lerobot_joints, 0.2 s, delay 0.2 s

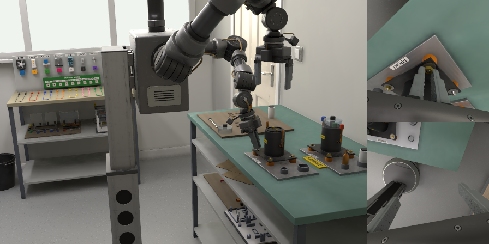R joints -28 139 49 131 -65 36 141, 389 -300 392, 0 0 -100, 50 -87 0, 110. L joints 88 12 -121 110 -48 -27 -43, 465 43 52, 24 -24 -94, 69 72 0, 13. Torso joints 833. Base. Camera -136 -1605 666, 16 95 -28, 98 -18 -3
{"right_j1.pos": -28.1, "right_j2.pos": 139.2, "right_j3.pos": 48.8, "right_j4.pos": 130.8, "right_j5.pos": -65.0, "right_j6.pos": 35.8, "right_j7.pos": 141.4, "right_grip.pos": 100, "left_j1.pos": 87.8, "left_j2.pos": 11.7, "left_j3.pos": -120.6, "left_j4.pos": 109.9, "left_j5.pos": -47.5, "left_j6.pos": -27.2, "left_j7.pos": -42.8, "left_grip.pos": 12, "t1.pos": 832.6, "forward.pos": 0.0, "left.pos": 0.0, "turn_left.pos": 0.0}

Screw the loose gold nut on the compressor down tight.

{"right_j1.pos": -28.0, "right_j2.pos": 139.2, "right_j3.pos": 48.8, "right_j4.pos": 130.8, "right_j5.pos": -65.0, "right_j6.pos": 35.8, "right_j7.pos": 141.4, "right_grip.pos": 100, "left_j1.pos": 87.9, "left_j2.pos": 13.2, "left_j3.pos": -121.0, "left_j4.pos": 109.4, "left_j5.pos": -44.5, "left_j6.pos": -24.6, "left_j7.pos": -52.8, "left_grip.pos": 21, "t1.pos": 832.6, "forward.pos": -0.1, "left.pos": 0.0, "turn_left.pos": 0.0}
